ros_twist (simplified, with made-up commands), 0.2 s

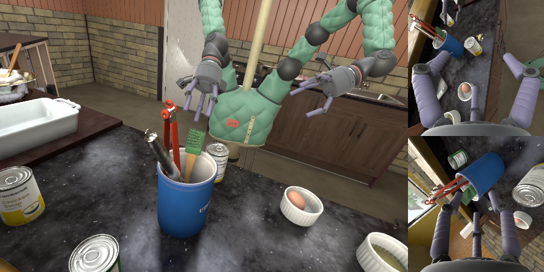R 648 -176 230, 76 -3 -65, -65 -8 -76, 57. L 507 115 279, 20 -82 -53, -98 -20 -6, 102. Camera 1132 -109 433, -87 -7 -49, -15 98 13

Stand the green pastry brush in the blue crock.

right_twist: {linear: {x: -0.132, y: -0.046, z: 0.034}, angular: {x: 0.00, y: 0.00, z: 0.00}}
right_gripper: {position: 0.057}
left_twist: {linear: {x: 0.000, y: 0.000, z: 0.000}, angular: {x: 0.00, y: 0.00, z: 0.00}}
left_gripper: {position: 0.102}
